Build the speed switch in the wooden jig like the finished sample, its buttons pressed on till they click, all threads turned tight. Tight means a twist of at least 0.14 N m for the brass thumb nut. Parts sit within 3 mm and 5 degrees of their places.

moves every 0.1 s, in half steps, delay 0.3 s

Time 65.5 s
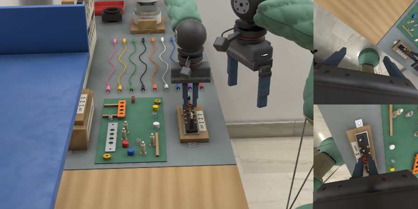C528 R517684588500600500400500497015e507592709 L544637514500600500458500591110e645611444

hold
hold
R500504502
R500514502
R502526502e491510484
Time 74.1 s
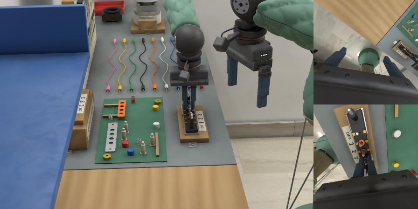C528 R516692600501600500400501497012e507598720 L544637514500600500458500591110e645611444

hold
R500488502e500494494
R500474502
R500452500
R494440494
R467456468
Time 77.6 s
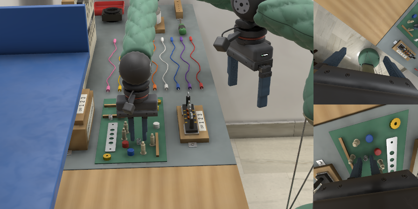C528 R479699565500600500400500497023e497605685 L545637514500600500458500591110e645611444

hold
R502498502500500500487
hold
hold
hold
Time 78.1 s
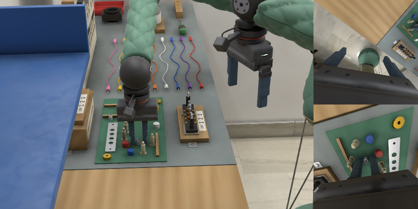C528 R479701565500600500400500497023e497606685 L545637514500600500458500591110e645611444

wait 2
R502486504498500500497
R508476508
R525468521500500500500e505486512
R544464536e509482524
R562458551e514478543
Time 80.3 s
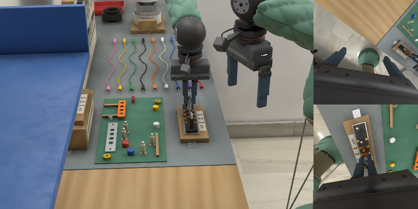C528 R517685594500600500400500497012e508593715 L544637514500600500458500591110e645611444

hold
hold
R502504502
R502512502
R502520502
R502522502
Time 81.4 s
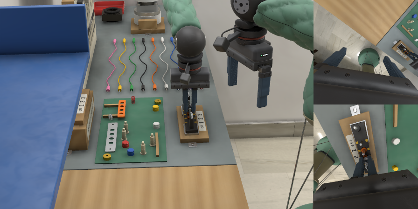C528 R516691594500600500400500497012e506596713 L544637514500600500458500591110e645611444

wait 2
R502488502
R502474502e502494498
R502452502e508484502
R494440502498494500500e512482507
R458458506500472500500e499510514
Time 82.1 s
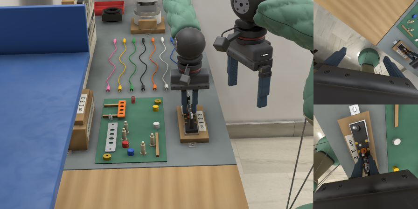C528 R516690594500600501400500497018e506595714 L544637514500600500458500591110e645611444

R417486512500448500503e485540515
R395508515500436500500e477554515
R393516515500434500500e478552509
R395518515500432500500e478552503
R397520513500432500500e478550499
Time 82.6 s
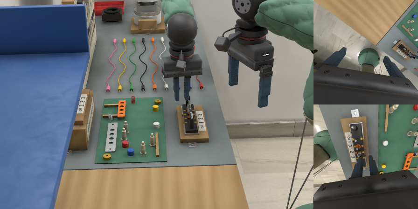C528 R505682595500600500404500472021e507598719 L545637514500600500458500591110e645611444

R397522513500432502500e478548493
R399524513500434502500e478546489
R403524512500436502500e479544485
R415522510500444502500e481538483
R434518509500454502500e485530483
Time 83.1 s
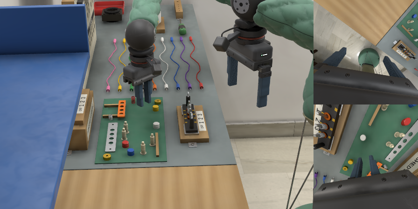C528 R477688599501600500438501421021e502610720 L545637514500600500458500591110e645611444

R448514508500466500500e487524483
R468510505500480500500
R482508503
hold
hold
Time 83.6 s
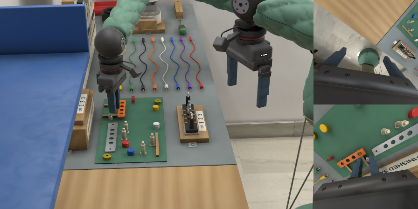C528 R458694601501600500476501403021e499616719 L544637514500600500458500591110e645611444

hold
hold
hold
R502498498
hold
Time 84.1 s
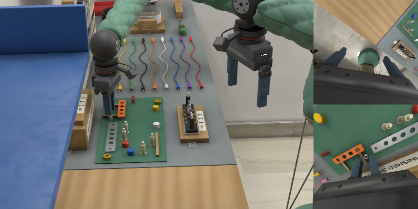C528 R456695601500600500477501403021e499617719 L544637514500600500458500591110e645611444

R502496500
hold
hold
R502506502
R502514502
R502518502
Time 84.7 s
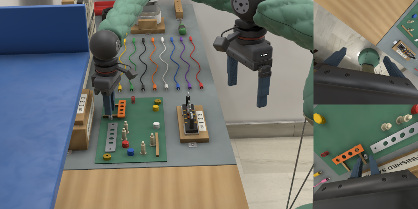C528 R456694601500600500477501403021e499617718 L544637514500600500458500591110e645611444

R502514500
R502506500
hold
R502496502498500500488
hold
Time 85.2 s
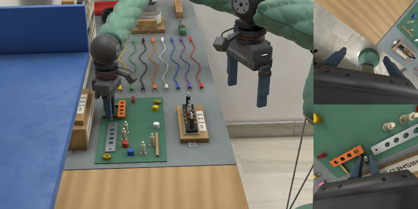C528 R456698601500600501477501403021e498619718 L544637514500600500458500591110e645611444

hold
hold
hold
hold
R502486500
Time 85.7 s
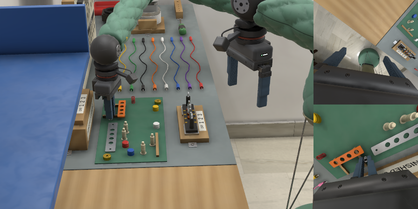C528 R456698601501600500477500403012e498619719 L544637514500600500458500591110e645611444

R506474500500504502500
R526462495500518502500
R552458490500536500500e506470490
R581460484500552500500
R601462481500564500500
R609468479500568498500
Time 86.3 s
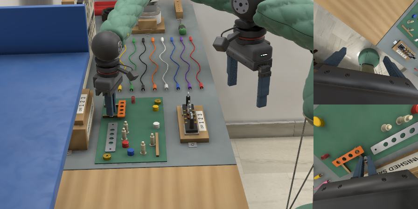C528 R460693600500600500469500405012e500615719 L544637514500600500458500591110e645611444

R611470477500570498500e509458476
R613472477500572500500
R615474477500572500500
R607478479500566498500e508460466
R601480479500562498500e510456462
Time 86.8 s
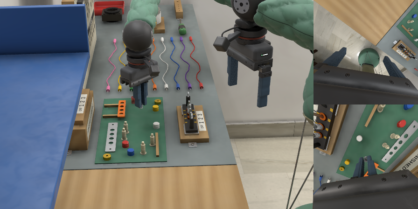C528 R486685594500600500421500439012e504602717 L544637514500600500458500591110e645611444

R587484484500554500500e510462464
R571490487500544500500e505474470
R546496492500524498500e499488478
R526504497498510498500
R512510501
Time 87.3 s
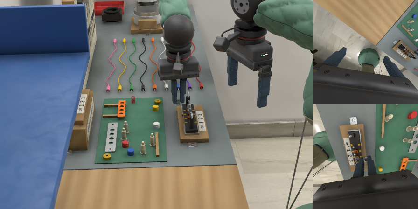C528 R512680589499600500401499489012e508591710 L545637514500600500458500591110e645611444

R504510502
R502510502
R502508502
R502504502
hold
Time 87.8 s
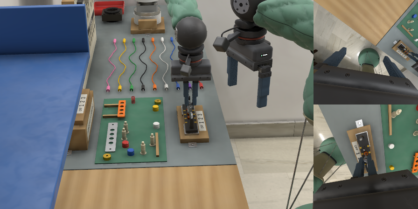C528 R517682588500600500400500497012e507591709 L544637514500600500458500591110e645611444

hold
hold
R502504502
R500512502
R500520502
R502524502
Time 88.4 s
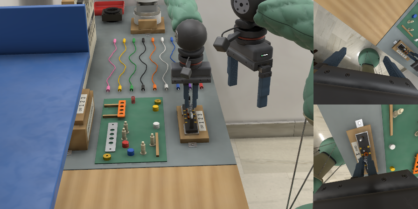C528 R517684588500600500400500497012e507592709 L545637514500600500458500591110e645611444

R502520502
R502510502500500500507
hold
hold
hold
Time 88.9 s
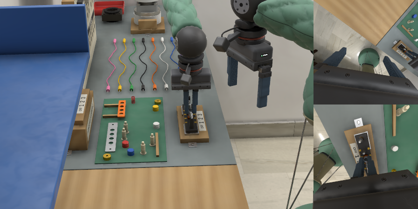C528 R517689588500600500400500497012e505594707 L544637514500600500458500591110e645611444

hold
hold
hold
R500498502
R500500504
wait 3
R500488502e500496492
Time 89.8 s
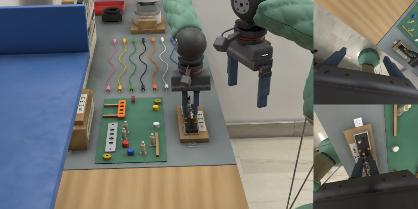C528 R517690588500600500400500497019e505594707 L545637514500600500458500591110e645611444

R500476502
R498458506500502500500
R489450514500504500500
R464466536500512500500
R439492559500522500503e508518554
R423508571500526500500e507526562
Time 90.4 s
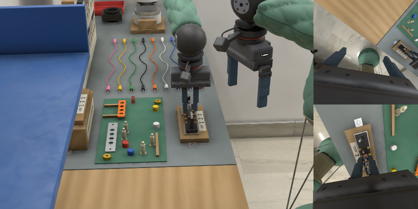C528 R516684588500600500400500498019e507591710 L545637514500600500458500591110e645611444

R423512573500526502504e507528560
R423516573500526502500e505532556
R427518571500526500500e506532550
R425520571500528500500e504540548
R425520569500526500500e496564550
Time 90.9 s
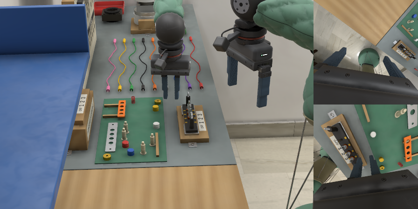C528 R499684604500600500402500518023e511597728 L544637514500600500458500591110e645611444

R433520561500522502500e494562542
R439522557502522502500e499544532
R454516544502518502500e501522518
R466512533500514500500e500516510
R479508521
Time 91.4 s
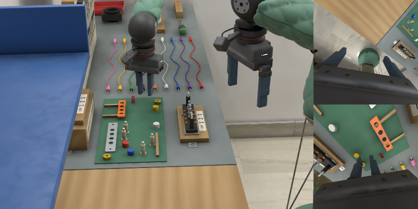C528 R480690621500600499408500540023e512609742 L544637514500600500458500591110e645611444

R487506513
R496502506
hold
hold
hold
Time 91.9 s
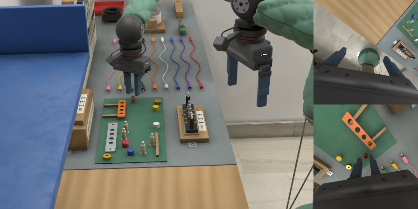C528 R472693628500600500412501547023e513612746 L544637514500600500458500591110e645611444

hold
R504496498
R504496496
hold
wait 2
R502506500
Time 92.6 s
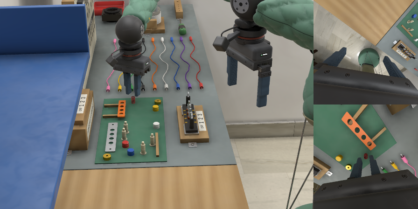C528 R472693628500600500412500547023e513612745 L544637514500600500458500591110e645611444

R502514500
R502524500
R502528500e484524489
R502522500e484532493
R502514502e486530493
Re490518494
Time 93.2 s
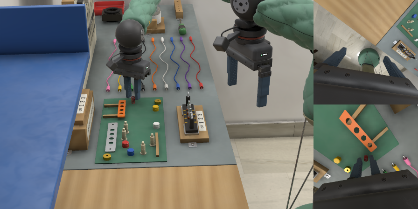C528 R472698628500600500412500547023e512614745 L544637514500600500458500591110e645611444

hold
hold
R502498498500500500487
hold
hold
hold
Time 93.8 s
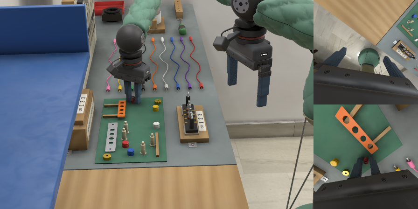C528 R473700628500600500412500547023e511618746 L544637514500600500458500591110e645611444

hold
hold
R504486498500500500497
R510476492500496500500
R527468475500490502500
R546466456500484502500
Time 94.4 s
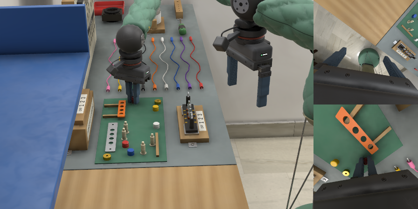C528 R473700628501600500412501547012e511618746 L544637514500600500458500591110e645611444

R563464435500478500500e480470445
R575464425500474498500
R580464420500474500500
R580468420500474500500
R580470420500474500500e476470415
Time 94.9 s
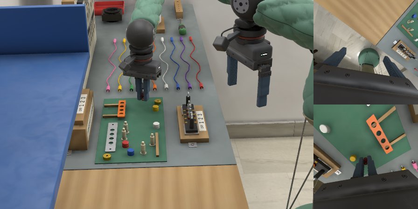C528 R485692615500600500405500533012e509612737 L544637514500600500458500591110e645611444

R580474422500474500500e480468413
R578474423500474500500e480476415
R573476427500476498500e482482415
R561482439498480498500e487482427
R550488452498484500500e489490439
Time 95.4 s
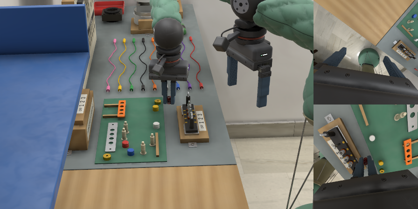C528 R505685594500600500400499509012e504603717 L544637514500600500458500591110e645611444

R535494470500490500500
R521502483
R508508494
R504512500498500500500
R502512502
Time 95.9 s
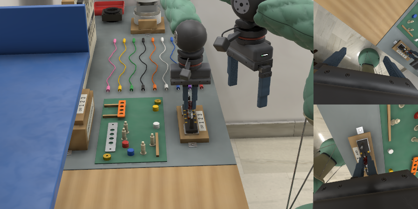C528 R517683582500600501400500497012e502599704 L545637514500600500458500591110e645611444

R500508502
R500504502
hold
hold
R500498502
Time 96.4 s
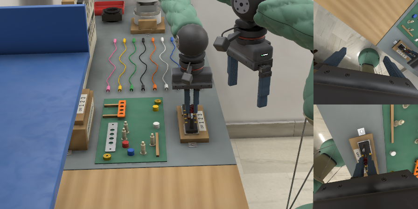C528 R517685581500600500400500497012e501600703 L545637514500600500458500591110e645611444

R500492502
R500488504
R502486504
hold
hold
hold
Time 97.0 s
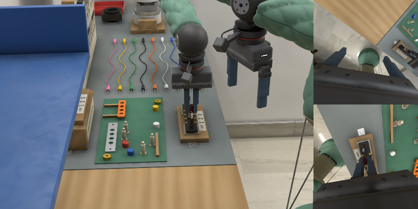C528 R517684582500600500400500497012e501600704 L544638514500600500458500591110e645611444

hold
hold
R500496504
R500498506
R500498504
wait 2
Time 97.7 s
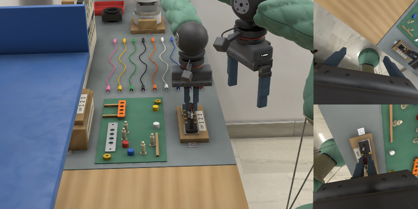C528 R517683582500600500400500497012e502600704 L545637514500600500458500591110e645611444

hold
R502502502
R502508502
R500510502
R500508502
hold
R502500502
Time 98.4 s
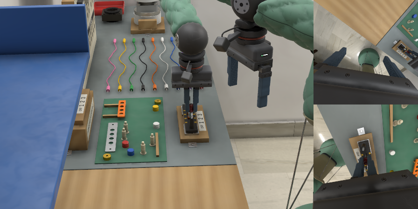C528 R517685582500600500400500497012e501601704 L545637514500600500458500591110e645611444

hold
hold
R500506502
R500514502e494508490
R502524504
R502530504
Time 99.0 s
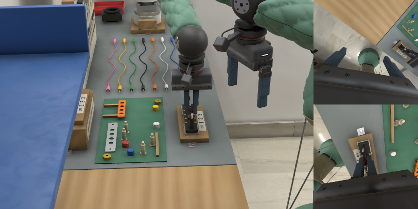C528 R517686582500600500400500497012e501602703 L545637514500600500458500591110e645611444

R502526502
R500514502500500500507
R502504502
R502500502
hold
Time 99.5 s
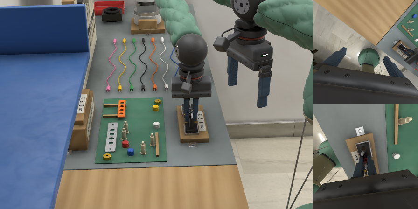C528 R517693582500600500400500497012e500604702 L544637514500600500458500591110e645611444

hold
hold
R500486502
R500472502
R502452502
R498436498e510478502
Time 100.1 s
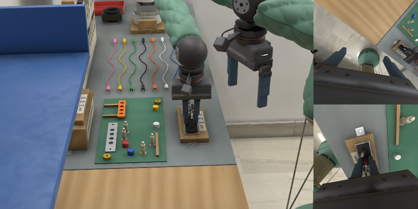C528 R517693582500600500400500497019e500604702 L544637514500600500458500591110e645611444

R473438483e507480486
R444452463500500500506e497494468
R422480448e486512451
R412502444e481522441
R418518448e479528441
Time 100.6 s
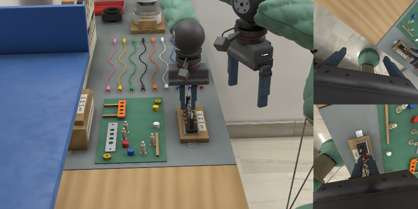C528 R511679578500600500400500497022e502599701 L545637514500600500458500591110e645611444

R432526455e480532445
R449534468e482534453
R467536478e486532465
R482528491e489524475
R494520498
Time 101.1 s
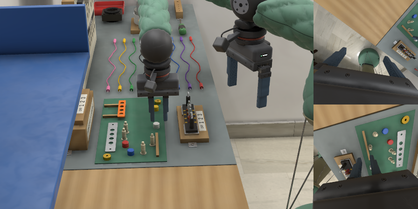C528 R492684565501600501400501497025e498604689 L544638514500600500458500591110e645611444

R500508502
hold
hold
R500508502
R500520502
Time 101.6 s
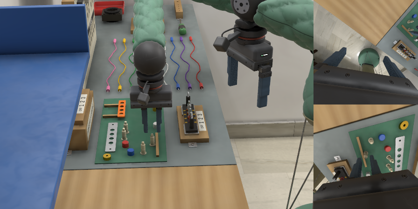C528 R489689563500600500400500497025e497606687 L545637514500600500458500591110e645611444

R500530502
R502532502
R502528502
R502520502
hold
hold
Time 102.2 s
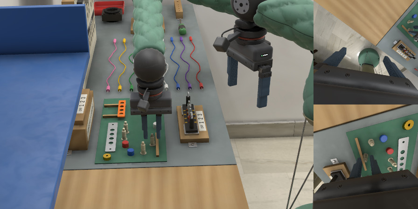C528 R489696563500600500400500497025e495610686 L544637514500600500458500591110e645611444

R500496504500500500483
hold
hold
hold
hold
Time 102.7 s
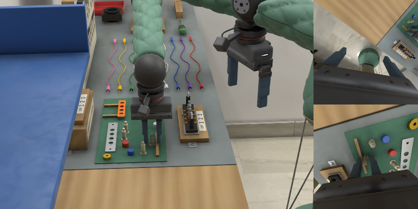C528 R489698563500600500400500497025e495611686 L545637514500600500458500591110e645611444

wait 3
R502486502
R504474504
R517464523
R532458543e508484536
R547456566e513478557
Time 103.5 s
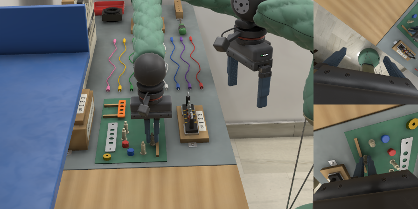C528 R489696563500600500400500497011e495610686 L544637514500600500458500591110e645611444

R558456581e517480571
R564462587e519486577
R562466587e519492577
R557470577e517496569
R551476568e515500559
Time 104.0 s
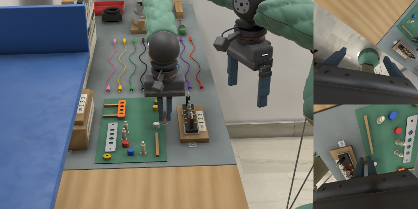C528 R502686580500600500400500497011e500603704 L545637514500600500458500591110e645611444

R543482558e514500549
R534486548e512500539
R526492537
R519498525
R511502515
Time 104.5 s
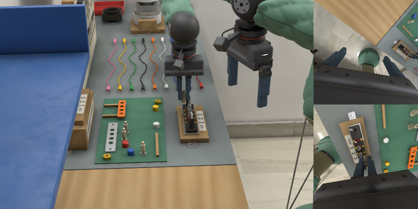C528 R514680597500600500400500497011e506601721 L545637514500600500458500591110e645611444

R506506506
R502508502
R502508500
R502508500
R502508502
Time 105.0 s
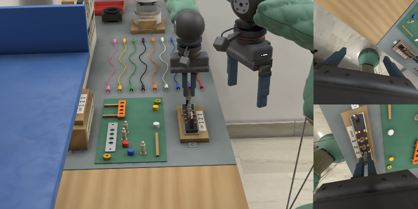C528 R516681600500600500400500497011e506602724 L544637514500600500458500591110e645611444

R500504502
hold
hold
hold
R502502502
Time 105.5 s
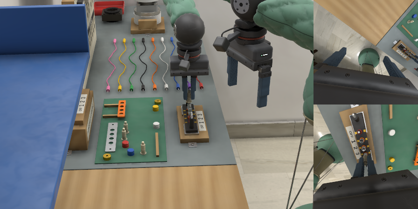C528 R516683600500600500400500497011e506603723 L544637514500600500458500591110e645611444

R502506502
R502508502
R502506502498500500510
R502502502498500500507
hold
hold
